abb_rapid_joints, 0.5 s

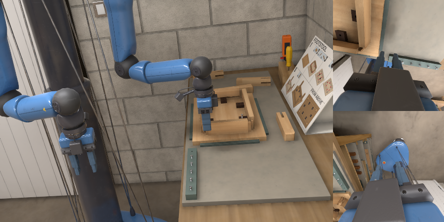R joints -20 -18 124 0 -106 50, 305 -134 167, 0 0 -100, -50 -87 0, 40. L joints 23 -13 113 -1 -100 27, 333 325 128, -1 1 -100, 76 -65 -1, 25. Torso joints 831. Base. Camera 1193 -375 753, -76 47 -44, 58 80 -13
T_ROB_R: MoveAbsJ [-20.0,-18.0,123.9,-0.1,-105.6,49.9], vmax, fine, tool0;
T_ROB_R: g_MoveTo 39.9;
T_ROB_L: MoveAbsJ [22.7,-12.7,112.5,-0.8,-99.8,26.9], vmax, fine, tool0;
T_ROB_L: g_MoveTo 24.8;
Set_torso [831.4];
Set_base [0.0,0.0,0.0];

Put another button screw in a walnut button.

T_ROB_L: MoveAbsJ [3.1,-13.6,105.4,0.2,-91.6,46.6], vmax, fine, tool0;
Set_base [0.0,0.1,0.0];
